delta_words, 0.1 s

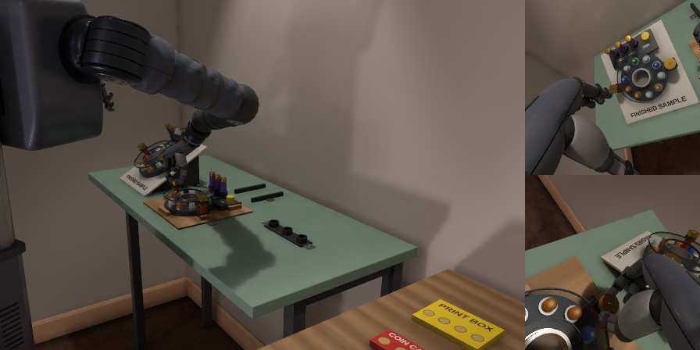R -262 456 1453, 0 100 0, -87 0 49, 10, tips 14 30 123, 15 65 125, 7 44 71, -10 40 63, -21 40 57. L -518 253 1527, 0 100 0, -66 1 -76, 96, tips 15 12 123, 21 -106 124, 4 -106 125, -13 -107 122, -28 -104 102. Base. Camera 526, 0 29 96, 100 -1 0

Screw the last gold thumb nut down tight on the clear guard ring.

R right 1 cw 16 close 10t503520493i503479493m500500498r500500498l500500498 L right 0 B500500500
